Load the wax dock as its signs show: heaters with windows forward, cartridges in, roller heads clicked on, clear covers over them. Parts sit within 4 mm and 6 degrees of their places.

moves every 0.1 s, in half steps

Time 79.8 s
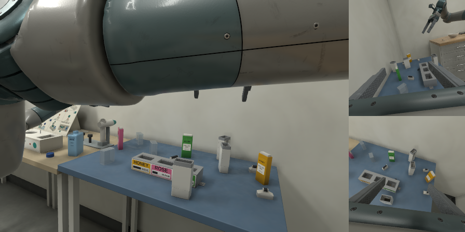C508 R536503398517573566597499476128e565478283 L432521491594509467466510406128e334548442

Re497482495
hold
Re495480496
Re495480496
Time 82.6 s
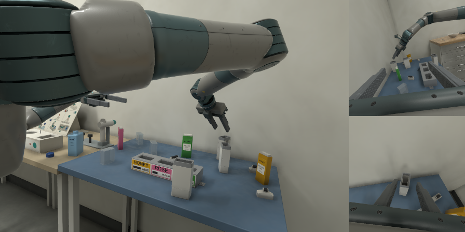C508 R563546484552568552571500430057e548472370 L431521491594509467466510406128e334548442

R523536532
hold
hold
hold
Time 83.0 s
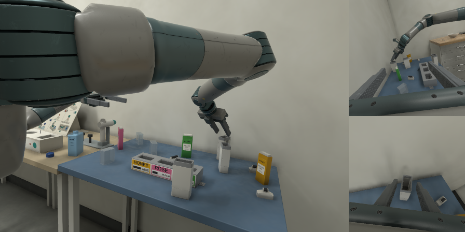C508 R566550488553567552570500428057e546476374 L431521491594509467466510406128e334548442

hold
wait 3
R498496496
hold
hold
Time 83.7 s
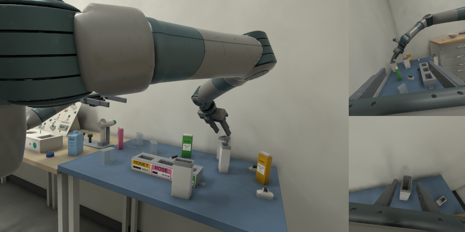C508 R566550488553567552570500428057e546476374 L431521491594509467466510406128e334548442

R500496497
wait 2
R514524511
R527548524
R532562531
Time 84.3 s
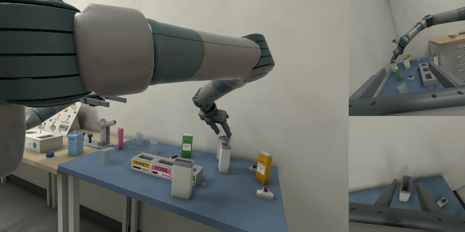C508 R568554490553567552570500428057e545478376 L431521491594509467466510406128e334548442

R527554527
R517536517
R511518509
R505506504
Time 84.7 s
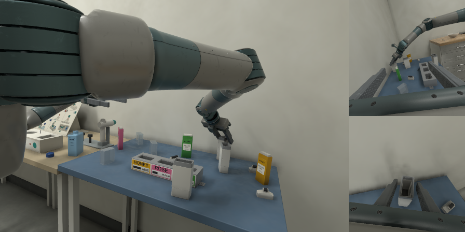C508 R572562494553567552570500428057e543485379 L431521491594509467466510406128e334548442

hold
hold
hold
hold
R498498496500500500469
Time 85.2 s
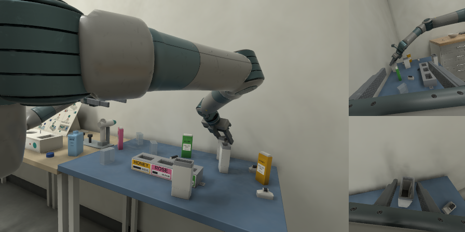C508 R572562494553567552570500428057e543485380 L431521491594509467466510406128e334548442

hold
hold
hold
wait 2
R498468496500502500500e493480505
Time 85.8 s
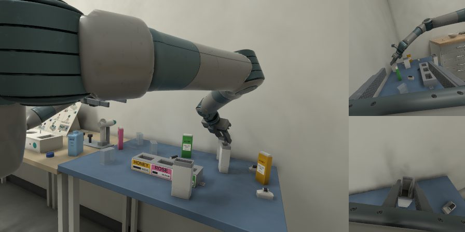C508 R572562494553567552570500428036e543485380 L431521491594509467466510406128e334548442

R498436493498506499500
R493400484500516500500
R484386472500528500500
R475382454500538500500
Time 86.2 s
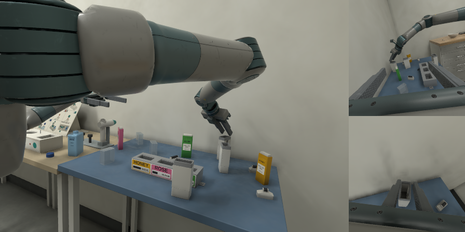C508 R571548492557567547564500423036e542477379 L431521491594509467466510406128e334548442

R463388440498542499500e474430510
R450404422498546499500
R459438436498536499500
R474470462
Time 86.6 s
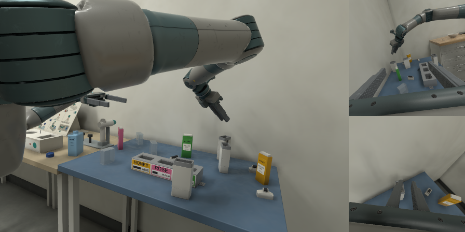C508 R564531481567567532543500410026e539465379 L431521491594508467466510406128e334548442

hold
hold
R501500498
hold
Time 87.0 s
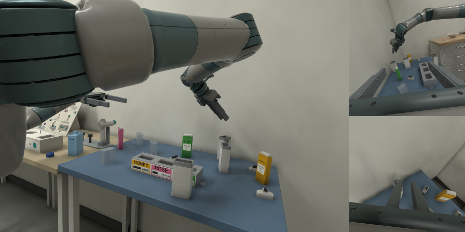C508 R563531480568567529540499408026e539464379 L431521491594509467466510406128e334548442

R500498497500500500531
R500512503500492500500
R502538514502480501500
R504564524502468501500
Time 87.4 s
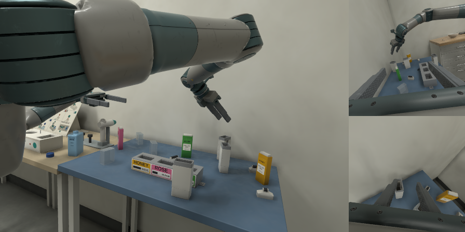C508 R563533481567567532544499410057e540465379 L431521491594508467466510406128e334548442

R506578531502456501500
R508578532500456500500
R512568527500464500500
R509548520500478500500e506530499
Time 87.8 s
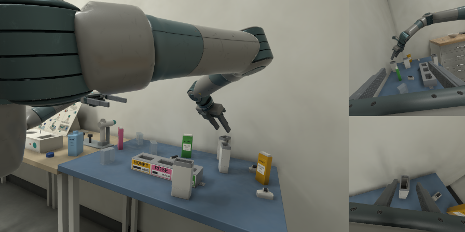C508 R565545486558567546562499422057e545474375 L431521491594509467466510406128e334548442

hold
R500506503503496500500
R498498499
hold
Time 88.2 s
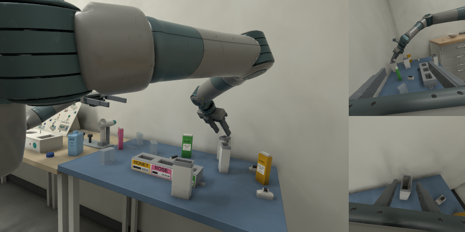C508 R566550488555567550568500426057e545475375 L431521491594509467466510406128e334548442

hold
R508514506
R519536518
R527554527
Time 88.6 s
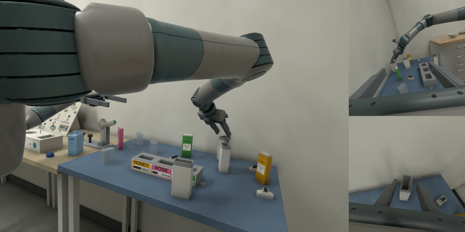C508 R567553489555567550568500426057e545477376 L431521491594509467466510406128e334548442

R527556527
R522542520500500500500
R514526511
R507512503
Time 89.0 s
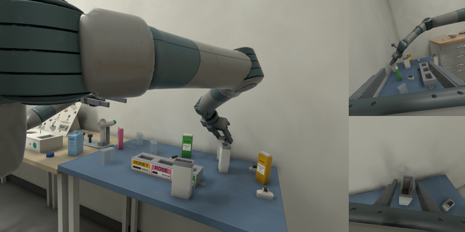C508 R572562494555567550568500426057e542484380 L432521491594509467466510406128e334548442

hold
hold
R498498499500500500469
hold
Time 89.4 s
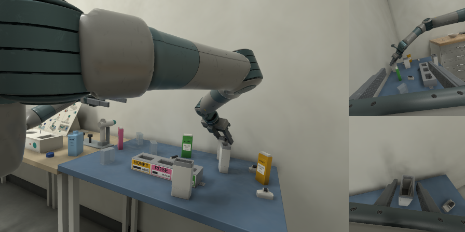C508 R572562494555567550568500426052e542485380 L431521491594509467466510406128e334548442

hold
hold
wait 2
R486478486500502500500
R468458472500506500500
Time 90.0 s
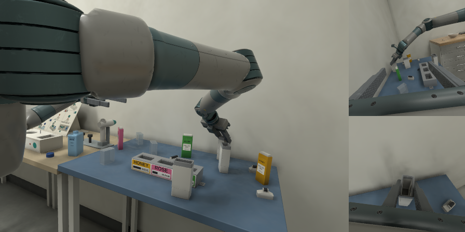C508 R571562494555567550567500426036e542485380 L431521491594509467466510406128e334548442

R443444452500518500500e497454498
R423446436500530500500e487452507
R408454423500542500500e472460526
R403460417498550499500e461468536
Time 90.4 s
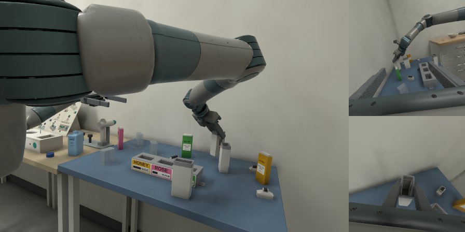C508 R560553484561567542556500417036e542476380 L431521491594508467466510406128e334548442

R401466413498554499500e452474544
R400470410500558500500e444478550
R399474409500560500500
R397476408500562500500
